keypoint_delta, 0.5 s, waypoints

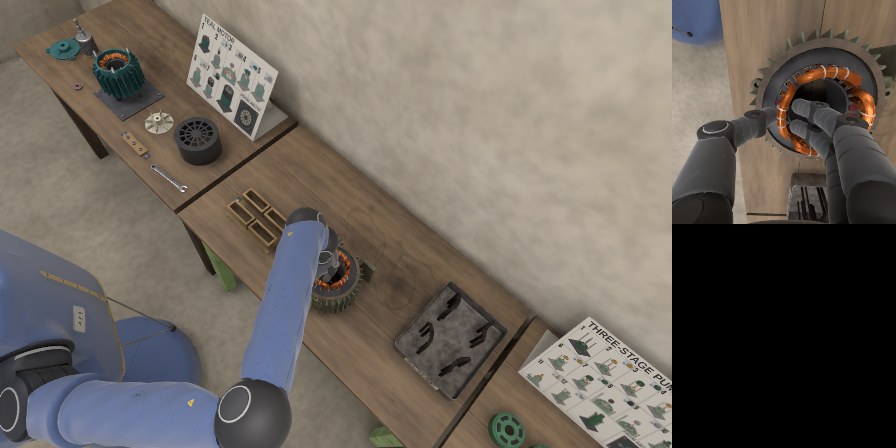R 44 1202 451, 0 100 0, 69 0 72, 18, tips 0 -21 176, 15 20 178, -15 20 178. Base. Camera 1360, 7 88 47, 100 -8 0

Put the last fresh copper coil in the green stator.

R503414479464501462535501537t500474500i500526500m500526500 B500500500
